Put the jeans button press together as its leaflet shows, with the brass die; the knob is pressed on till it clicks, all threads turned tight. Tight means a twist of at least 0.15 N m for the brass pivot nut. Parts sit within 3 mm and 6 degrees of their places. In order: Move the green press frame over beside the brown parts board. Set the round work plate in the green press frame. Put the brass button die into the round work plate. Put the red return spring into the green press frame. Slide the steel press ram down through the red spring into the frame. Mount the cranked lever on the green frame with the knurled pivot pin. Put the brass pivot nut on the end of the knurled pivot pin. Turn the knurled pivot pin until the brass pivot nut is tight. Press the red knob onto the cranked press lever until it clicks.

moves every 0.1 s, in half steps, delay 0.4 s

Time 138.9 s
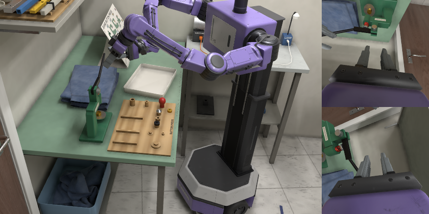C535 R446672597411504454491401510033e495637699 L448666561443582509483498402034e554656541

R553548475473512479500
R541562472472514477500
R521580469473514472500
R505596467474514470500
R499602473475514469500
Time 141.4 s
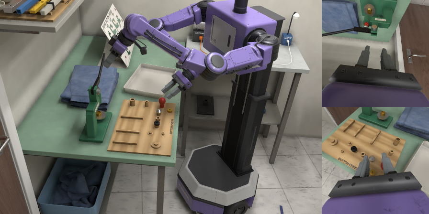C535 R515729599427560468453489588038e499675674 L448666561443582508483498402034e554656541

hold
hold
hold
hold
hold
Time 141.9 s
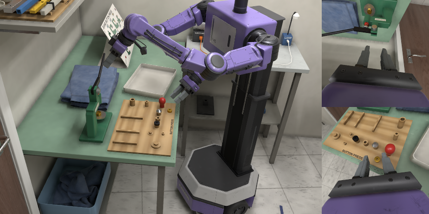C535 R522736600430563466456500590038e501682674 L448666561443582509483498402034e554656541

hold
R492516497
R482534495
R474552492
R472558491499500502500
R477554492
R483544493
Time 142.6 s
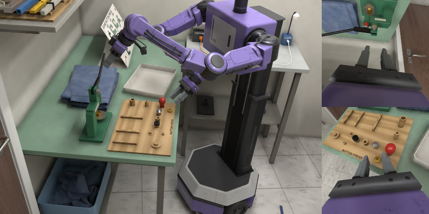C535 R521739599430563466456500590038e502683675 L448666561443582509483498402034e554656541

R491528496
hold
hold
hold
R503500499500500500463
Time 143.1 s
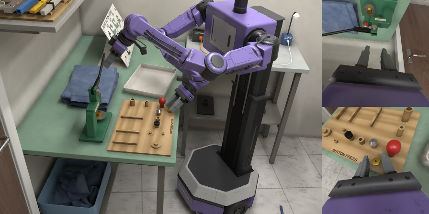C535 R516749598430562466457500590038e504689678 L448666561443582508483498402034e554656541

hold
hold
R500498500
hold
hold
hold
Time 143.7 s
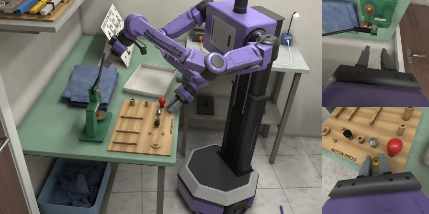C535 R516750597430562466456500590023e504689678 L448666561443582509483498402034e554656541

R500482500 L513508495497502501500
R504462498499498497500 L527516485493504503500
R520440485494494491500 L546530471490508508500
R540426474487492484500 L559538463485512512500
R548416472486488474500e492490519 L566542460481516514500
R543408479488486468500 L565540462479518513500
R525412488489484466500 L552534470484514509500
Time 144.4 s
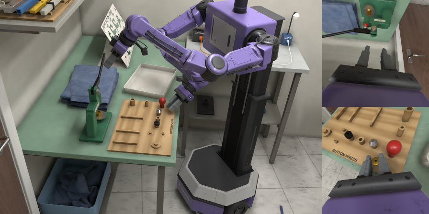C535 R516746597431563465456501590023e503687678 L451668560443582507481496402034e558659537

R506422494486486471500 L538526480489510505500
R492440497486488478500 L522514489
R487458498487492487500 L511506495
R491476499
hold
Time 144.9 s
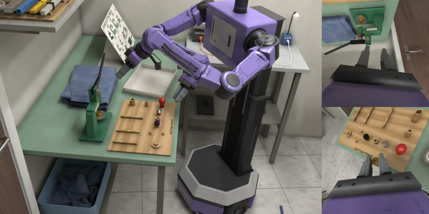C535 R525727593449572454450518584023e500684685 L464676552436577503472481406034e571669524

R498498499498500499500
hold
hold
hold
hold
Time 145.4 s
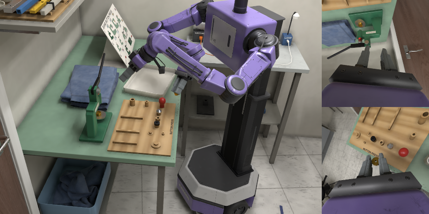C535 R523720592457573447448528580023e500684691 L466677551436577503471480406034e573670523

B507500500
B520500500
B534500500
R491504496 B546500499
B555500499
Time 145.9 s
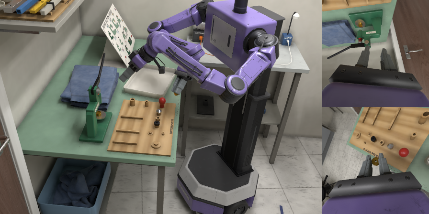C535 R523720592457573446448529580023e499684691 L466677551436577503471480407034e572670523

B562500499
B564500499
B563500499
B558500499
B550500500
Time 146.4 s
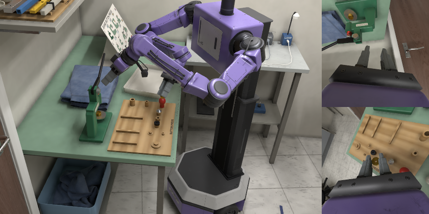C535 R500720582457573446448529580023e477684681 L443677541436577503471480407034e550670513

B539500500
B527500500
hold
hold
hold
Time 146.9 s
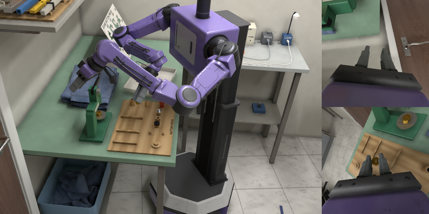C535 R474721570457573447448529581023e452684670 L416678529436577504470480407034e524670501

hold
hold
hold
R500502493496498495500 L503502488495504504503
R505502486491494492500 L515500478490508508500
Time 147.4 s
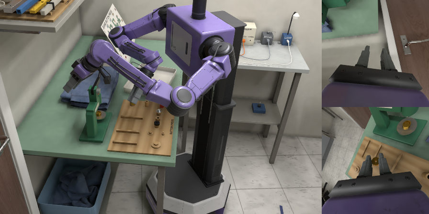C535 R472720570457573446448528581023e449684669 L415676529436577504471480407034e521670500

R504502476485488487500 L524502465484514513500
R503498471478482485500 L528506459479520517500
R496492466474476485500 L531512461475526519500
R494482467471470485500 L534514468472528520500e572516464
R489472466472466484500 L541516479471530521500e578506463
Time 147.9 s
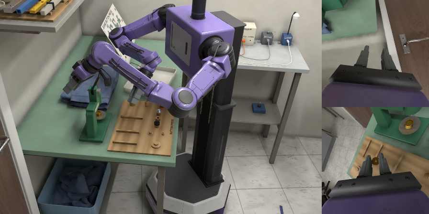C535 R472721568462572442447534578023e450686671 L416677525433574503468474409037e525671498

R484464467474464485500 L546518490470528523500e582512468
R476454467477464484500 L551524503470528526500e583522477
R469446467481462485500 L555528515470524526500
R461436469487462484500 L559532530469522528500
R450428471492462483500 L563536545468520529500
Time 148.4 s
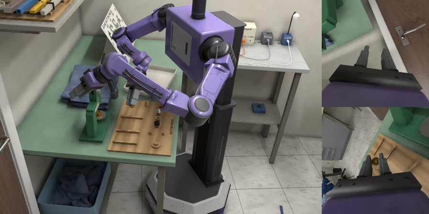C535 R471717560485563424438553557023e453688681 L424680519423564503456450425037e541674491

R437418475499462480500e469438474 L565542561469516532500
R426412477507464478500e471444457 L565544575469514532500
R417412483514468476500 L563546586470512533500
R411416488520474475500 L559546595469512535500
R410426497522480474500 L551544600469510535500
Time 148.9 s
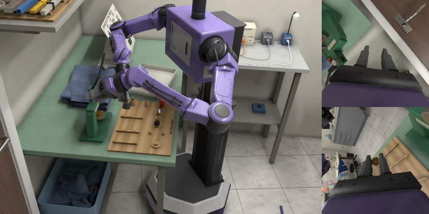C535 R462704553514557419433565534023e448678681 L437687526412547503459426447037e559679488

R410438504524486475500 L540540602471508536500e523586552
R414454512525494474500 L525536599471510536500e515590561
R416470518525502474500 L510534592472510534500
R419484520525508471500 L489528580474510531500
R421496524523510470500 L472522566477510528500
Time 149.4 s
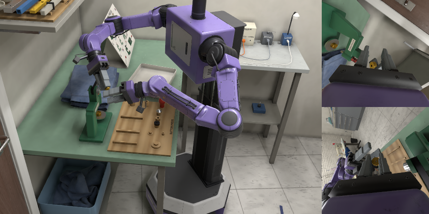C535 R443687551540563433440573532023e443666668 L449697546403524502477408470037e568691494

R426510527520514470500 L461512546484510520500
R430522532519518469500 L459506528488508514500
R436536534514522468500 L472502513
R444548537511524466500 L487500505
R455560537506524466500
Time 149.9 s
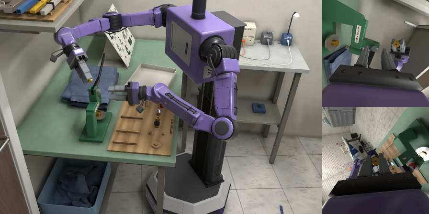C535 R425684555552564443458577548023e443658656 L446703563400503507496401489037e566706506

R468566534502524468500
R487566527499524470500
R501564520496520473500
R517548511496514481500
R526534501496508488500 L500500500
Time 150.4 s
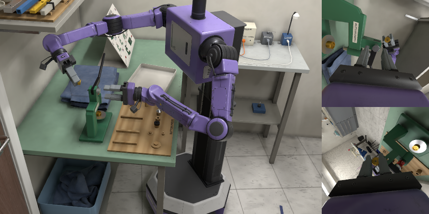C535 R413694563557554438487580559023e444662653 L443703564400500509499400491037e563707508

R522516496497504493500
hold
hold
R502500501
hold
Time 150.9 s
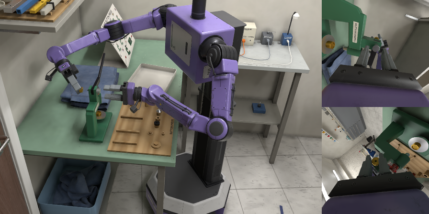C535 R416704565557545431505582557023e445671661 L443703564400500509499400491037e563707508

hold
hold
hold
hold
R509498501 L484498502
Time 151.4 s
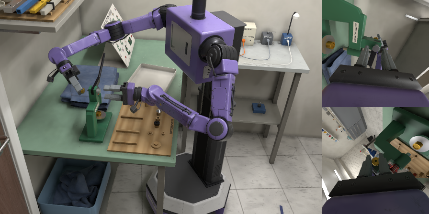C535 R416704565557545431505582557023e445672661 L443703564400500509499400491037e563707508

R516498501500498500500 L469498503
R515498503 L459498504
L461498505
L473498504
hold
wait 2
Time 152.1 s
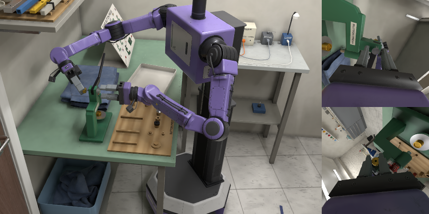C535 R418704565557545431505582557023e445672663 L437703565400500509499400491037e558708509

L500500500499500502463
L500500500
hold
hold
hold
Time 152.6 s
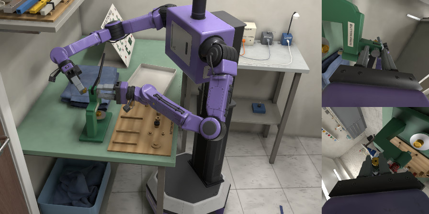C535 R419704565557545431505582557023e445672663 L435703565400500509499400492023e557708510

hold
R503500499501500498500
hold
R506500499499500497500
R508500498
R510498500
R510498500
R510498500
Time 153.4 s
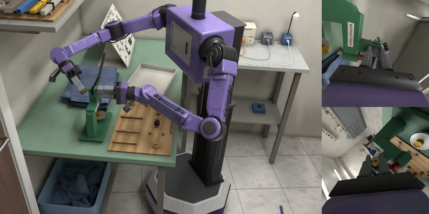C535 R419704565558544432505582558023e445672663 L435703565400500509500400492022e557709510

R511500498
R508500498
hold
hold
R503500499
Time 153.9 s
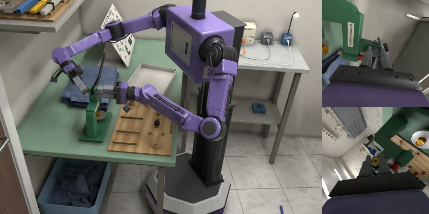C535 R421704565558544431506582557023e445673665 L435703565400500509500400492022e557709510

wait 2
L500500500456500504504
L500500500411500507500
L498500499376500512500
L497500501368500512500e469462467
L497502501367500514500
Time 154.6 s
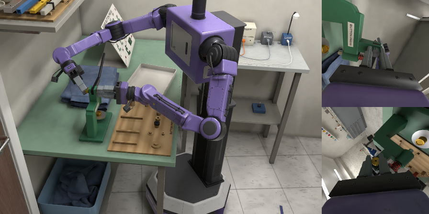C535 R422704565558544431506582557023e445673665 L435703565400500509500400497022e557708509

R503500499 L497502501367500514500
L498502499367500514500
L498502499366500513500
L498502499366500513500e476466482
L497502498366500513500
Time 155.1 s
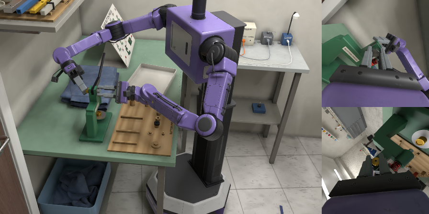C535 R422704565558544431505582557023e445673666 L435703565400500508507441580022e550700502

L497504498366500513500
R503500499 L497502498366500513500
L497502498366500513500e477466487
L498502496368500512500
L498502496368500512500
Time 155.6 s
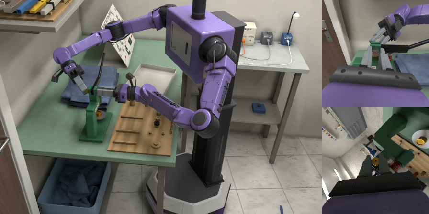C535 R422704565558544431506582557023e445674666 L435702565400500509508537593022e545692498

L498502496366500513500e477466492
L498502496366498513500
L496502495366498513500
L496500495367498514500e476466496
L496500495366500513500
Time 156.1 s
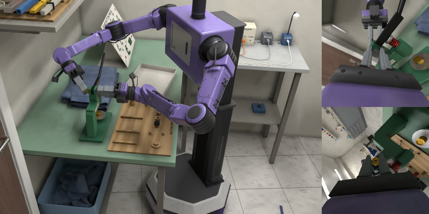C535 R422704565558544431506582557023e445674666 L435703566400500509501598519022e540684495

L498500496366498513500
L498500496366498513500e477466499
L498498496367498514500
R503502499 L497498498367498514500
L497498498366498513500e473462504
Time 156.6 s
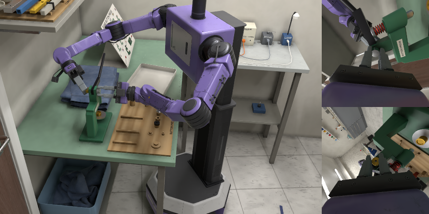C535 R422704565558543431506582557023e445674666 L435703566400500509493568427022e535677494

L497498498373498513500
L497498498411500510500
L497498498453500505500
hold
hold
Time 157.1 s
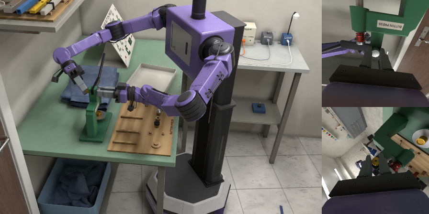C535 R422704565558543431506582557023e445674666 L435703565400500509491475404022e530669494

hold
R503500499502498501500 L497498501547498495512
L497498501590498491500e517530497
L497498501624500488500
L500502500633500486500
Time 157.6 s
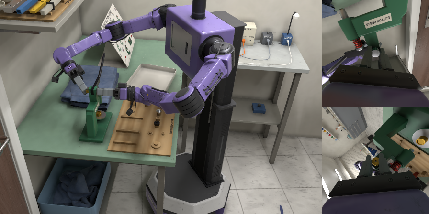C535 R422704565558543431506582557023e445674666 L435703565400500509492455411022e528667494

L500500500633500486500e526538498
L500500500633500486500
L502500501632500488500
L503500499633500489500e525536502
L503500499632500488500
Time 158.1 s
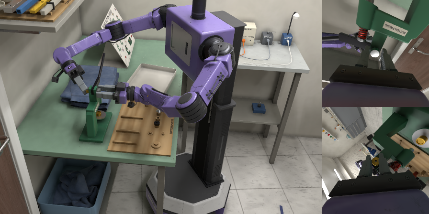C535 R422704565558544432506582557023e445673666 L435703565400500508492536407034e532674494

L501500498633500486500e527536504
L500500500633500486500
L500500500634500487500
L500498500633500489500
L500500500632500488500e525534510
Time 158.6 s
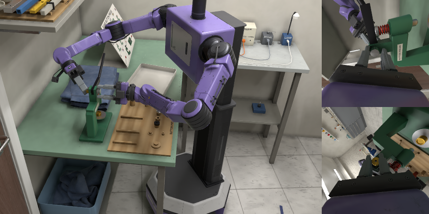C535 R422704565558544432506582557023e445673666 L435703565400500508499598480034e538681495

L500500500632500488500
L500500500633500486500
L502500501634500487500e524536514
L500500500633500486500
L502500501633500486500
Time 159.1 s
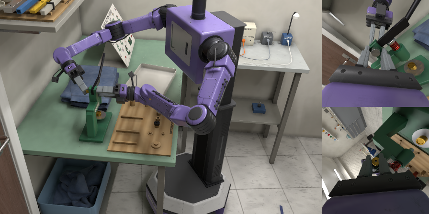C535 R422704565558544432506582557023e445673666 L435703565400500509506569572034e543688496

L500498500633500486500e527538521
L500500500633498486500
L500500500632498488500
L500500500632498488500
L500500500634500487500e529542532
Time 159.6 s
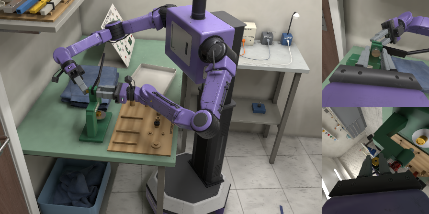C535 R422704565558544432506582557023e445673666 L435703565400500509509475596034e548696499

L500500500634500487500
L500500500624500488500
L500500500588500492500
hold
hold
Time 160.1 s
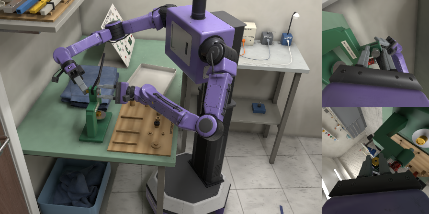C535 R422704565558544432506582557023e445673666 L435703565400500509503405530034e554705506

hold
hold
L502500501500500500481
hold
hold
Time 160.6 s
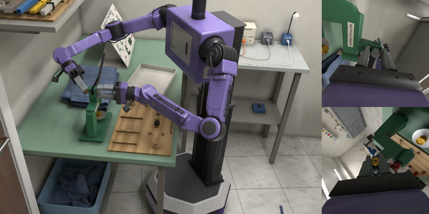C535 R422704565558544432506582557023e445673666 L435703565400500509500400492034e556708509

hold
L500500500476500500500
L500500500433500506504
L500500500394500510500
L500502500373500513500e474462468
L500502500368500512500
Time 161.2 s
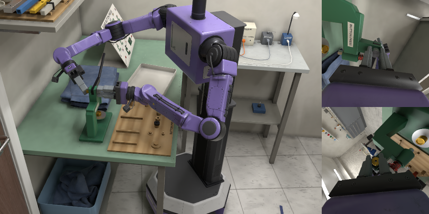C535 R422704565558544432505582558023e445673666 L435703565400500509500400492022e556708509

L500502500368500512500
L501502498368500512500
L501502498367500514500e477464477
L501502498366500513500
L501502498367500511500
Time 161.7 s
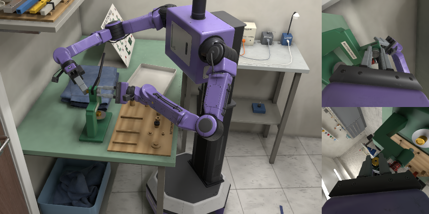C535 R422704565558544432505582558023e445673665 L435703565400500508506426567022e550700502

L501502498367500511500e477466484
L499502497368500512500
L501502498367500514500
L499502497367500514500
L501502496367500511500e481466489
